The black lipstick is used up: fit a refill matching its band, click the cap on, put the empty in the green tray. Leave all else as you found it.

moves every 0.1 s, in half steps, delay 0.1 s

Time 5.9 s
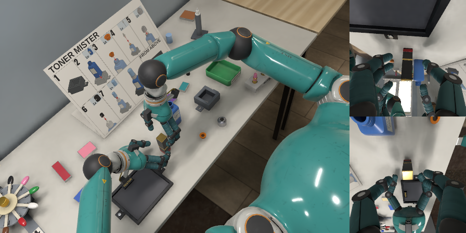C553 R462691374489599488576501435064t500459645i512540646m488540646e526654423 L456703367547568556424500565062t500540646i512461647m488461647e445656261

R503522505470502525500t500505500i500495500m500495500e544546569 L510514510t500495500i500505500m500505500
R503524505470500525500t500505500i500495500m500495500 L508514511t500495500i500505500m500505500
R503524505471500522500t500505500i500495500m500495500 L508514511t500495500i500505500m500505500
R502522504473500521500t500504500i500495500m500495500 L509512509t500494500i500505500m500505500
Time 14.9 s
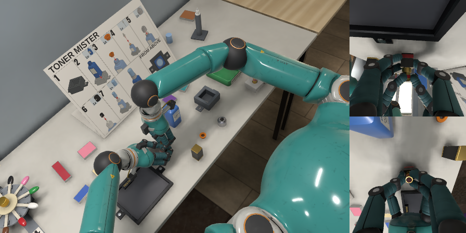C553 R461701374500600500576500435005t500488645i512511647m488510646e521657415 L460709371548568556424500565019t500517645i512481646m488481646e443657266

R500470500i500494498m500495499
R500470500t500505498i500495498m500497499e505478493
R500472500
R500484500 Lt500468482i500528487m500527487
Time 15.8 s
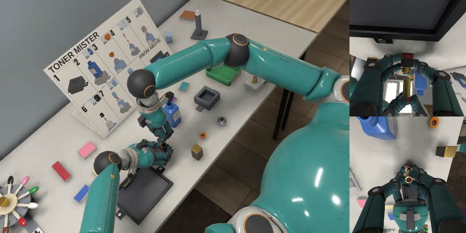C553 R461692374500600500576500435005t500488645i512510646m488509646e521651412 L460709371548568555424500565019t500517645i512481646m488481646e443657266

R552504517
R558512519
R543530513
R522546507e513518529
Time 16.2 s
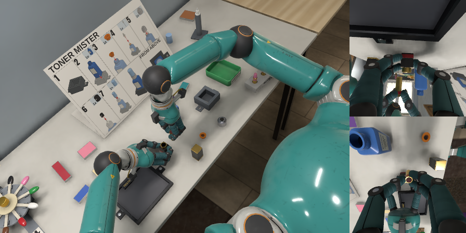C553 R471693377500600500576500435005t500488645i512510646m488509646e526652423 L460709371548568556424500565019t500517645i512481646m488481646e443657266

R506548503
R501538502500500500500
R500528500
R500518500
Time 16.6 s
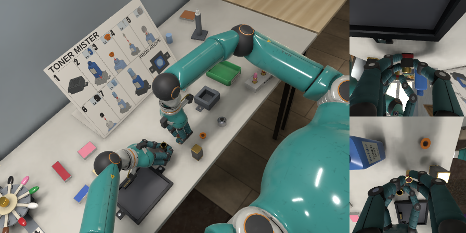C553 R474703378500600500576500435005t500488645i512510646m488509646e528656427 L460709371548568556424500565019t500517645i512481646m488481646e443656266

hold
hold
hold
Rt500503499i500498499m500498499
R500498500t500500499i500499500m500499500
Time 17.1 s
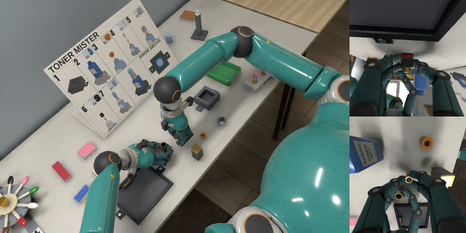C553 R474705378500600500576500434005t500488645i512510646m488509646e528658428 L460709371548568556424500565019t500517645i512481646m488481646e443656266

Rt500498500i500501500m500502500
Rt500497500i500503500m500503500
R500498500t500496500i500504500m500505500
R500492500t500492500i500509500m500511500
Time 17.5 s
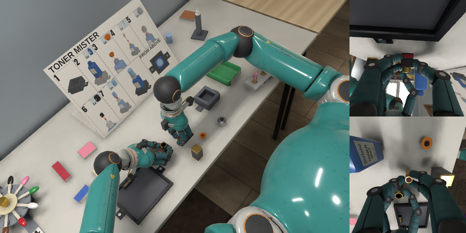C553 R474705378500600500576500435008t500486645i512512647m488510646e528658428 L460709371548568556424500565019t500517645i512481646m488481646e443656266

R500474500t500485500i500516500m500517500
R501454502
R513432511
R528422523
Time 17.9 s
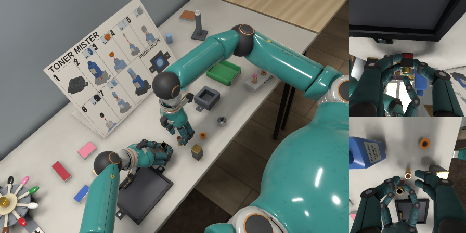C553 R474699378500600500576500434034t500473645i512525647m488525646e528655427 L460709371548568555424500565019t500517645i512481646m488481646e443656266

R550438541t500499501m500502500e548454535
R567462557e571456555
R576482566e575478564
R579496567e576498566
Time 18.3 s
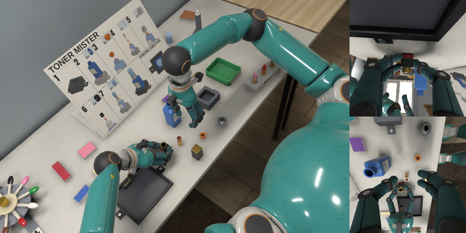C553 R484686386499600500575501434042t500470646i512529647m488529646e538646434 L460709371548568556424500565019t500517645i512481646m488481646e443657266

R579500567e580508564
R578500569e583510557
R578500569e587510551
R580500568500498500500e593512546
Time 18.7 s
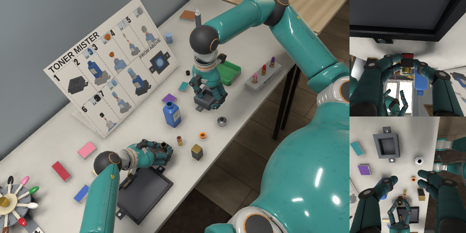C553 R502685401499600500576500434042t500470646i512529647m488529646e556647448 L460709371548568556424500565019t500517645i512481646m488481646e443657266

R579500567e598510538
R580500568
R580500568501500497500
R579500567
